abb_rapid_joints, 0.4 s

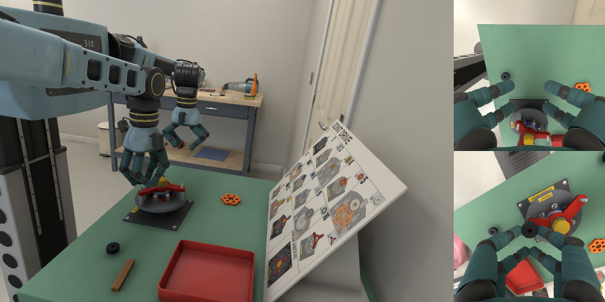R joints 96 40 -104 124 -93 79 -164, 359 -96 117, 0 0 -100, 37 93 0, 20, tips 19 -17 131, 19 19 132, -19 7 127, -19 -7 127. L joints 68 50 -76 129 -103 96 79, 357 143 118, 0 0 -100, 100 5 0, 38, tips 19 27 112, 19 -27 112, -19 -27 111, -19 27 112. Torso joints 735. Base. Camera 647 -584 403, -20 92 -34, 97 24 9
T_ROB_R: MoveAbsJ [95.5,39.7,-104.1,124.3,-92.6,78.8,-163.6], vmax, fine, tool0;
T_ROB_R: g_MoveTo 20.0;
T_ROB_R: Set_thumb [18.8,-17.5,131.2];
T_ROB_R: Set_index [18.6,18.7,131.6];
T_ROB_R: Set_middle [-18.6,7.3,127.5];
T_ROB_R: Set_ring [-18.6,-6.7,127.4];
T_ROB_L: MoveAbsJ [67.9,50.4,-76.4,128.5,-103.2,95.9,78.9], vmax, fine, tool0;
T_ROB_L: g_MoveTo 38.0;
T_ROB_L: Set_thumb [18.5,27.1,111.7];
T_ROB_L: Set_index [18.6,-27.1,111.9];
T_ROB_L: Set_middle [-18.6,-27.1,111.5];
T_ROB_L: Set_ring [-18.6,27.5,111.9];
Set_torso [734.9];
Set_base [0.0,0.0,0.0];

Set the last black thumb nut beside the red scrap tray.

T_ROB_R: MoveAbsJ [96.1,41.7,-103.5,124.5,-91.7,79.6,-157.1], vmax, fine, tool0;
T_ROB_R: g_MoveTo 5.3;
T_ROB_R: Set_thumb [18.9,-7.4,128.1];
T_ROB_R: Set_index [18.6,3.7,126.4];
T_ROB_R: Set_middle [-18.6,5.1,126.8];
T_ROB_R: Set_ring [-18.6,-4.5,126.6];
T_ROB_L: MoveAbsJ [69.1,45.1,-76.3,126.6,-102.6,97.7,82.1], vmax, fine, tool0;
T_ROB_L: g_MoveTo 38.4;
T_ROB_L: Set_thumb [18.5,27.3,111.7];
T_ROB_L: Set_index [18.6,-27.3,112.0];
T_ROB_L: Set_middle [-18.6,-27.3,111.6];
T_ROB_L: Set_ring [-18.6,27.2,112.3];
Set_base [0.1,-0.1,0.0];
